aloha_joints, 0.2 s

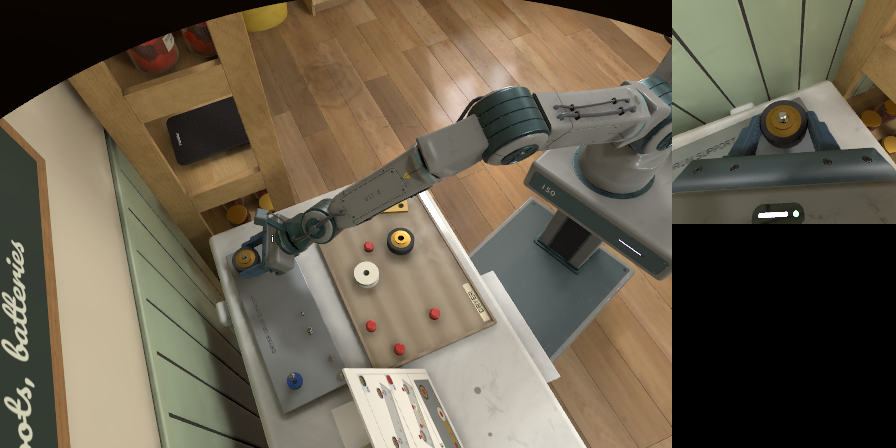R joints 17 62 -16 70 -115 3 -45, 779 -385 42, 63 -50 -60, -62 -78 0, 57. Torso joints 520. Base. Camera 869 106 919, -28 -42 -86, -75 66 -8
[0.290, 1.077, -0.280, 1.215, -2.013, 0.046, -0.788, 0.52, 0.520, 0.000, 0.000, 0.000]

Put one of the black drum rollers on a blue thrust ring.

[0.292, 1.073, -0.274, 1.219, -2.015, 0.050, -0.790, 0.65, 0.520, 0.000, 0.000, 0.000]
